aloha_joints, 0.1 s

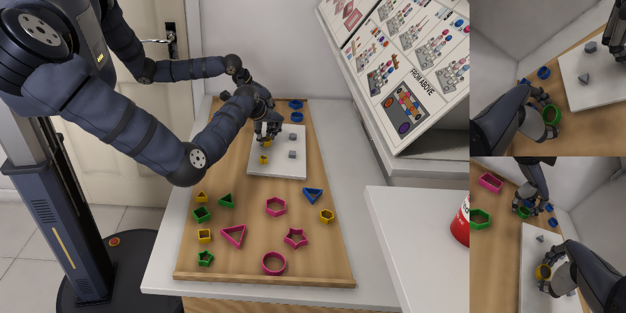R joints 42 5 -64 77 22 -58 20, 551 101 51, 8 -4 -100, 74 67 4, 33, tips 14 21 125, 24 68 125, 6 69 126, -10 43 56, -22 41 51. L joints 14 27 -13 92 20 -63 14, 566 295 28, 0 0 -100, -100 0 0, 47, tips 15 -15 124, 24 -77 125, 6 -77 125, -10 -40 66, -22 -39 60. Torso joints 757. Base. Camera 336 -756 660, 10 78 -62, 99 -13 0
[0.236, 0.464, -0.230, 1.604, 0.354, -1.101, 0.248, 0.49, 0.015, -0.015, 0.124, 0.024, -0.077, 0.125, 0.006, -0.077, 0.125, -0.010, -0.040, 0.066, -0.022, -0.039, 0.060, 0.734, 0.080, -1.121, 1.346, 0.385, -1.011, 0.351, 0.34, 0.014, 0.021, 0.125, 0.024, 0.068, 0.125, 0.006, 0.069, 0.126, -0.010, 0.043, 0.056, -0.022, 0.041, 0.051, 0.757, 0.000, 0.000, 0.000]

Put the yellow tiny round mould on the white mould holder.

[0.235, 0.463, -0.230, 1.603, 0.352, -1.098, 0.249, 0.41, 0.015, -0.019, 0.124, 0.024, -0.072, 0.125, 0.006, -0.072, 0.125, -0.010, -0.040, 0.067, -0.021, -0.038, 0.059, 0.751, 0.109, -1.099, 1.411, 0.402, -1.071, 0.360, 0.42, 0.014, 0.017, 0.125, 0.024, 0.074, 0.125, 0.006, 0.074, 0.126, -0.010, 0.041, 0.060, -0.022, 0.040, 0.052, 0.757, 0.000, 0.000, 0.001]
